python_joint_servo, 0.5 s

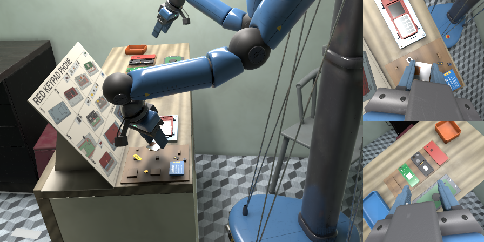R joints 42 0 118 0 -83 0, 424 -525 170, 43 -38 -82, -67 -74 0, 62. L joints 0 33 54 18 -107 -137, 546 149 61, -34 -30 -89, -65 76 0, 37. Torso joints 835. Base. Camera 608 967 592, -14 -85 -50, -98 20 -6
right.servo_j([0.735, 0.001, 2.062, 0.004, -1.455, 0.002])
right.gripper.move(0.062)
left.servo_j([-0.001, 0.572, 0.944, 0.317, -1.870, -2.392])
left.gripper.move(0.037)
torso.move(0.835)
base.move(0.000, 0.000, 0.000)

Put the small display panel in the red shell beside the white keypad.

left.servo_j([-0.062, 0.303, 1.414, 0.478, -1.723, -1.554])
left.gripper.move(0.035)
